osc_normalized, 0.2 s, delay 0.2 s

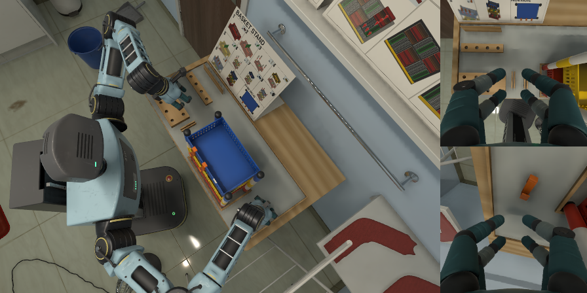R 585 -218 109, 43 7 -90, -50 85 -17, 24, tips 19 -20 131, 19 20 131, -19 20 131, -19 -20 131. L 346 224 289, 42 17 -89, 38 -92 0, 22, tips 18 19 131, 19 -19 131, -19 -19 131, -19 19 131. Base. Camera 365 -226 1066, 10 29 -95, 98 -19 4

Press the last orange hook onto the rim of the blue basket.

[-0.006, 0.002, -0.108, 0.067, -0.020, -0.106, 0.57, 0.000, 0.000, 0.000, 0.000, 0.000, 0.000, 0.000, 0.000, 0.000, 0.000, 0.000, 0.000, 0.000, -0.002, 0.000, 0.000, 0.000, 0.000, 0.61, 0.000, 0.000, 0.000, 0.000, 0.000, 0.000, 0.000, 0.000, 0.000, 0.000, 0.000, 0.000, 0.000, 0.000, 0.000]
